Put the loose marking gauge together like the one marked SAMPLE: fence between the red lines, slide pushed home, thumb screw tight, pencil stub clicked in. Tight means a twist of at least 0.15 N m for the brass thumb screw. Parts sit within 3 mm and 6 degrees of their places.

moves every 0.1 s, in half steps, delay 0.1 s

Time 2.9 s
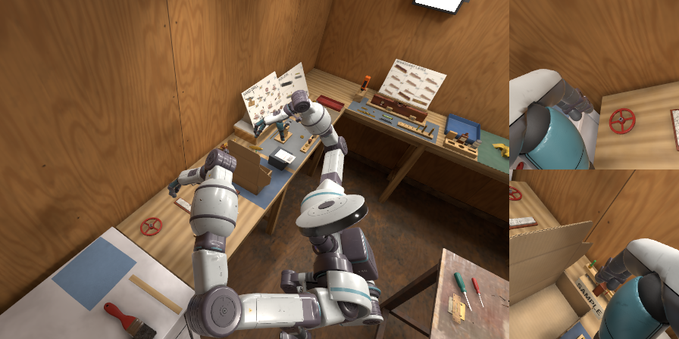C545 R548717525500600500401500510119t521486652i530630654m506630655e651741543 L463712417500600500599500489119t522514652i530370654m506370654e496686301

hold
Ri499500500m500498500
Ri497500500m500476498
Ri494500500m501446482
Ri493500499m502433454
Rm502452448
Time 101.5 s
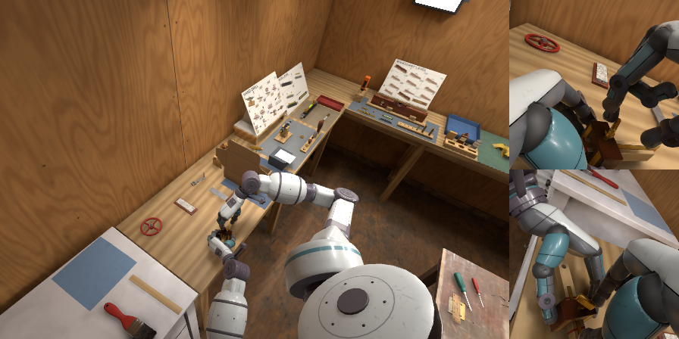C545 R501773421495600496420494441018t521534653i522588656m509555593e632733433 L498787414522556580596500474050t522478653i530408654m506408654e502776250

R533502496i501494499
R525500483i501493499
R515500473i500494499
R500502466i500496499
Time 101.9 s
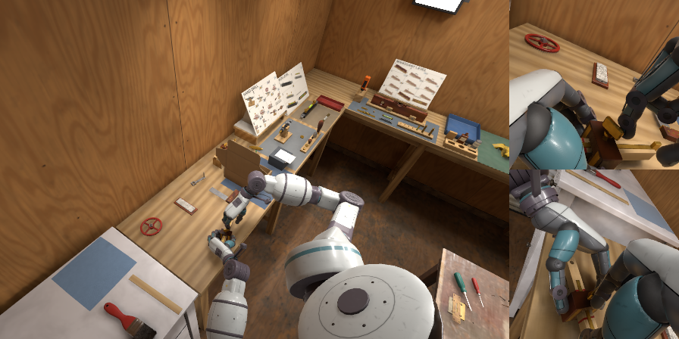C545 R507773421495600496419494441016t521533653i523584655m509555593e638734429 L498787414522556580596500474050t522478653i530408654m506408654e502776249

R490502467i500498500
R478502476i500501500e482492515
R473500485i499503501
R472500497i499505501
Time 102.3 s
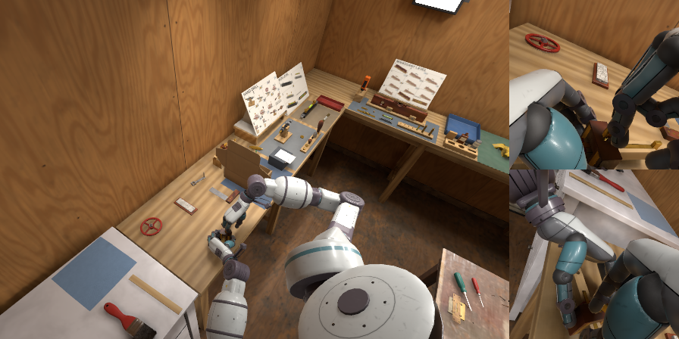C545 R506774416495600496419494441012t521533653i524577654m509555593e637734430 L498787414522556580596500474050t522478653i530408654m506408654e502776249

R472500510i499506501
R475500519i499506501
R481500527i498507501
R492502531
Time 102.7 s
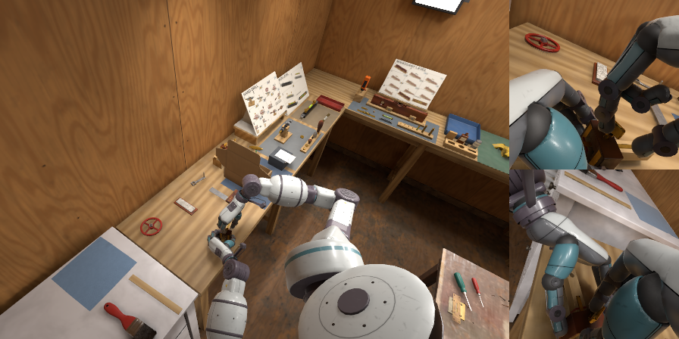C545 R501774416496600496420494441014t521534653i523581654m509555593e632733433 L498787414522556580596499474049t523478653i530408655m506408654e502776250

R505502531i499502500
R519500525i500499500
R528500517
R534500507i500496499
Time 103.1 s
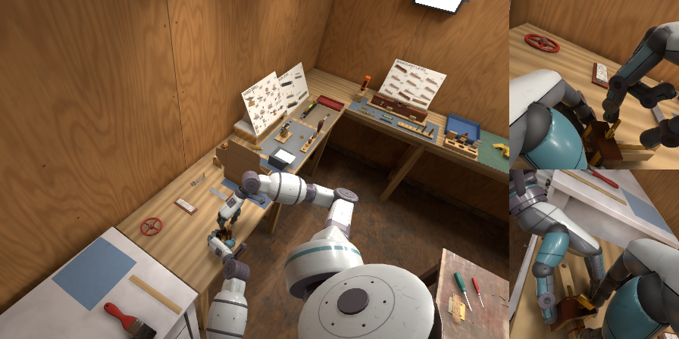C545 R502774422495600496420494441017t521534653i522588656m509555593e634734432 L498787414522556580596500474050t522478653i530408655m506408654e502776250

R531500495i500494499
R521500494i500493499
Ri500494499
hold
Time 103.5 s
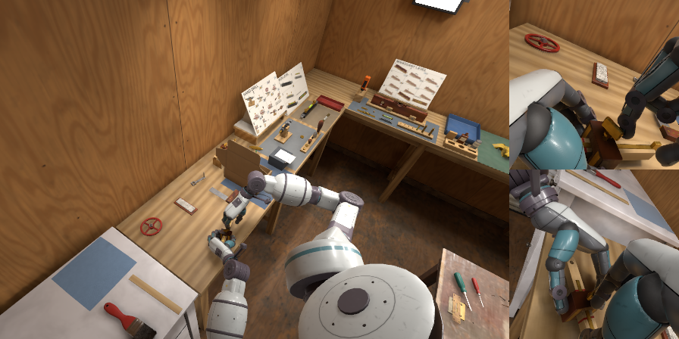C545 R507774422495600496419494441015t521533653i523583655m509555593e638734429 L498787414522556580596500474050t522478653i530408654m506408654e502776249

hold
R504502489i500499500
R506502475
R500502466i499501500e504496499
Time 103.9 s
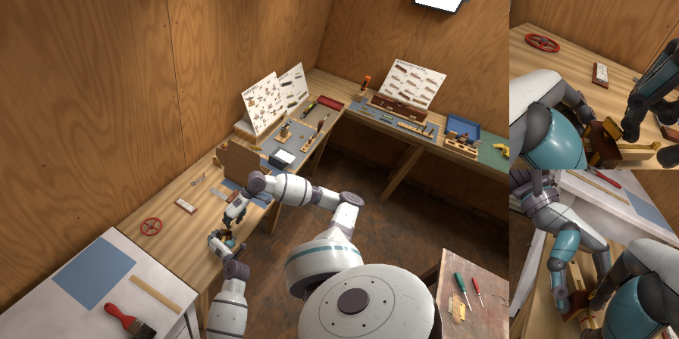C545 R507774421495600496420494441014t521533653i523580654m509555593e638734429 L498787414522556580596500474050t522478653i530408654m506408654e502776249

R490500467e496494507
R480500477e485492514
R473502485i499504501
R472502497i499505501
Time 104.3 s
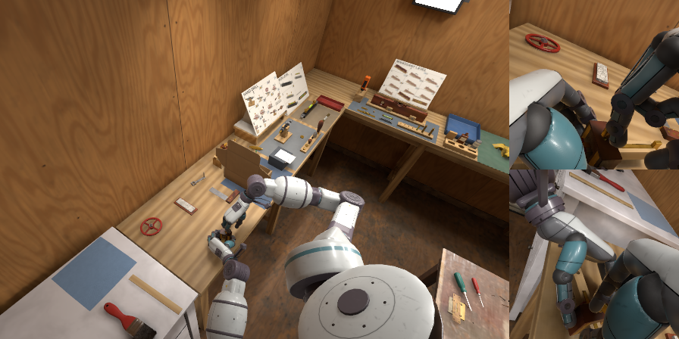C545 R506774415495600496419494441013t521533653i523578654m509555593e637733430 L498787414522556580596500474050t522478653i530408654m506407654e502776249

R472502510i499506501
R477500520i499506501
R483500528
R495500530
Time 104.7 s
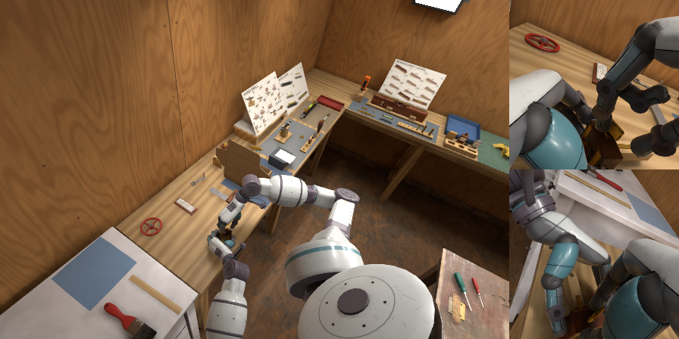C545 R501774416496600496420494441015t521534653i523583655m509555593e632733433 L498787414522556580596499474050t522478653i530408654m506408654e502776250

R505500529
R518500523i499498500
R528500517
R534500507i500495499
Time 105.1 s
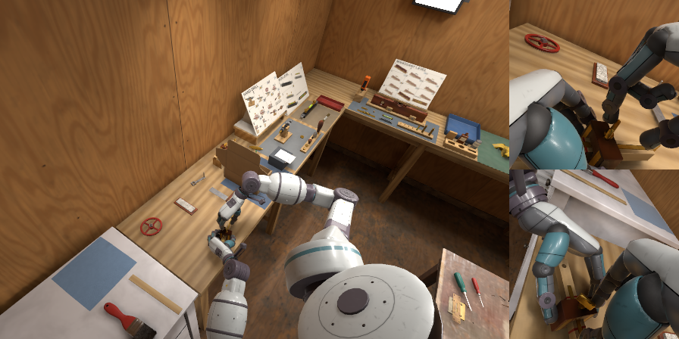C545 R501774421495600496420494441017t521534653i522587656m509555593e632733433 L498787414522556580596500474050t522478653i530408654m506408654e502776250

R533502496
R525502483i501493498
R515500473i500494499
R500500468
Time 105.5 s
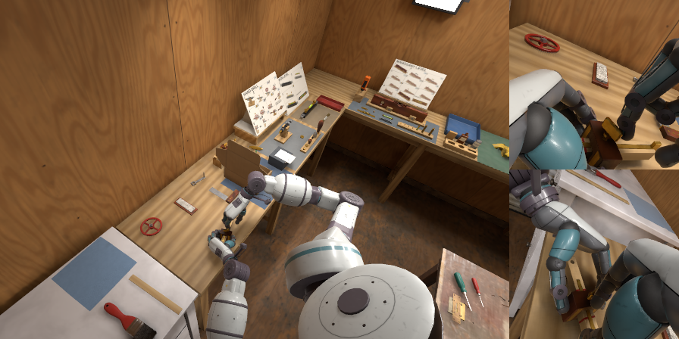C545 R507774421495600496419494441015t521533653i523583655m509555593e638734429 L498787414522556580596500474050t522478653i530408654m506408654e502776249

R489502469i500499500
R479502474i499501500
R474502483i499503500
R470500496i499505501
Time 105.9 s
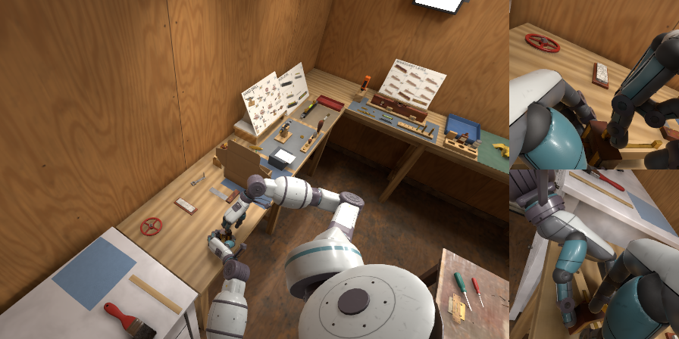C545 R506774416495600496419494441012t521533653i524577654m509555593e637734429 L498787414522556580596500474050t522478653i530408654m506407654e502776249

R470500509i498507501
R477500520e477490518
R483500528i498507501
R494500532i499504501
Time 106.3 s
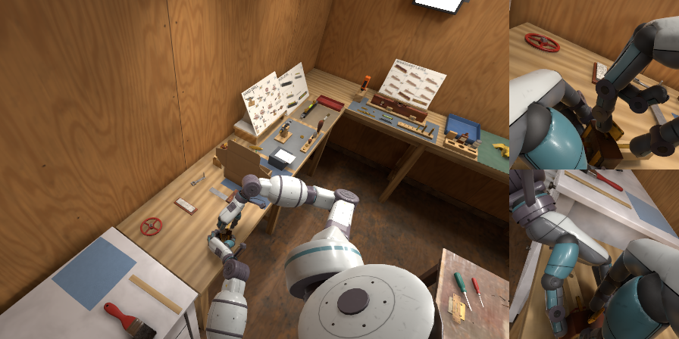C545 R501774416496600496420494441014t521534653i523582654m509555593e632734433 L498787414522556580596499474049t522478653i530408654m506408654e502776250

R505500529
R517502525i500499500
R524502518i500497500
R524502510i500495499
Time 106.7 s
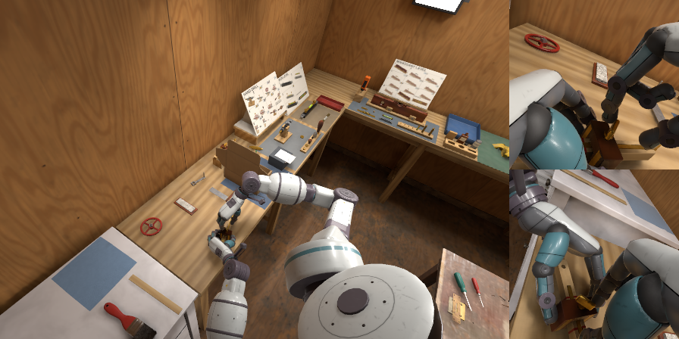C545 R501774421495600496420494441018t521534653i522588656m509555593e632733433 L498787414522556580596500474050t522478653i530408654m506408654e502776250

R520500504t500497500i500496499
R508500496t500496500
R497502489
R487502481i500493498
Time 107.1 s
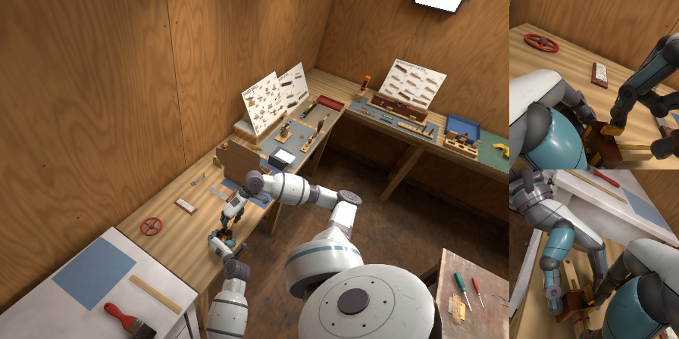C545 R504774423495600496419494441021t521531653i522590656m509555593e635734431 L499787414522556580596500473050t521478653i530408654m506408654e502776250

R483502475
R478502470i500495499
R478500470500494500500
R483500475500476500500i500498500
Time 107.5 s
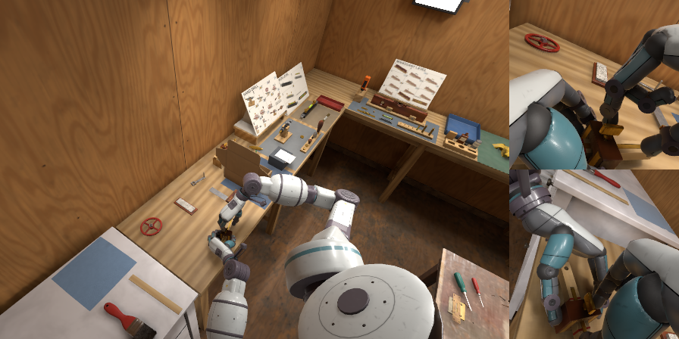C545 R501775419495600496419494441020t521530653i523585654m509555593e633734433 L498787414522556580596500474050t522478653i530408654m506408654e502776249

R486500485500450500500i499501500
R490500493500418500500i499503500
R493500496498396499500
R496500499499384497500e374436571
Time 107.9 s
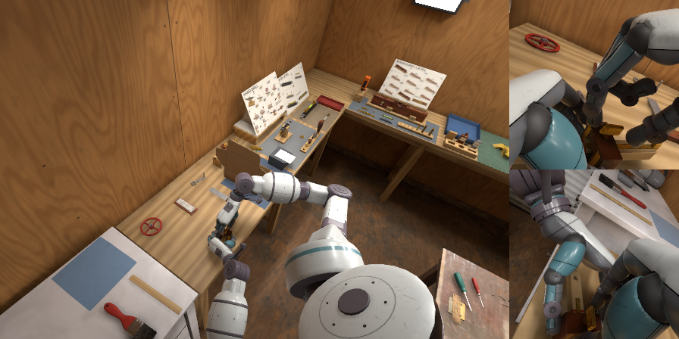C545 R499775415496600496442494419020t521530653i523584654m509555593e623731439 L498787414522556580596500474050t522478653i530408654m506408654e502776250

R496498501501380498500
R496498499501378498500
R496498499501384496500e366406549
R498498499501404496500
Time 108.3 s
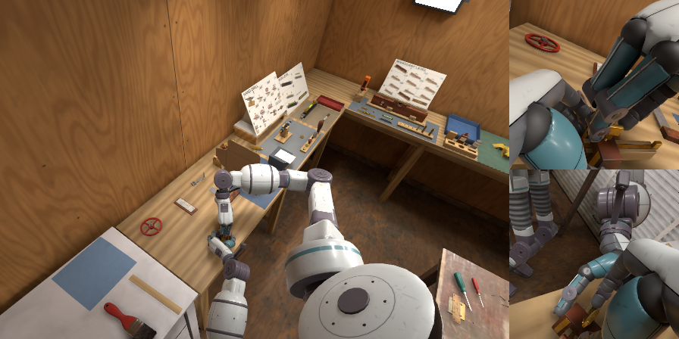C545 R498775414499600494519494402020t521530653i522586654m509555593e598719451 L498787414522556580596500474050t522478653i530408654m506408654e502776250

R498498499501428496500
R500498500501460498500
R500498500501484498500
hold
